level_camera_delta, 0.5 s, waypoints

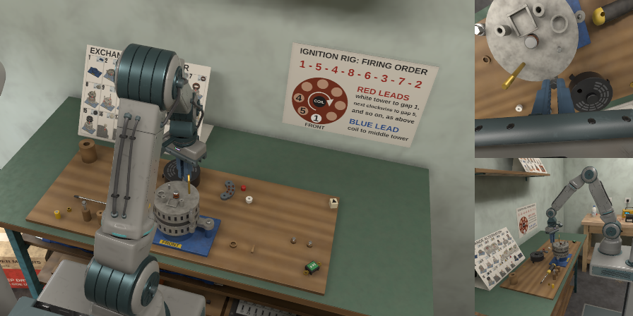R -99 921 955, 0 100 0, -83 0 56, 9. Base. Camera 1087, 3 67 74, 100 -4 0

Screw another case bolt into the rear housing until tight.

R500500500500533500491 B500500500
